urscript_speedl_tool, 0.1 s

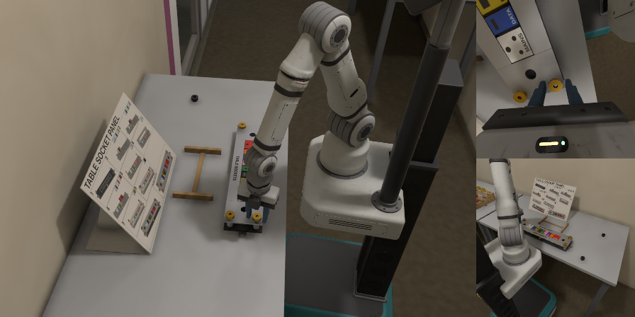R 72 1086 923, 0 100 0, 94 0 -35, 39. Base. Camera 1145, 1 68 73, 100 -1 0

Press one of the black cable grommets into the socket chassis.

speedl(in_tool([-0.001, 0.000, -0.070, 0.00, 0.00, 0.00]), a=5)
rq_move(166)
set_base([0.000, 0.000, 0.00])
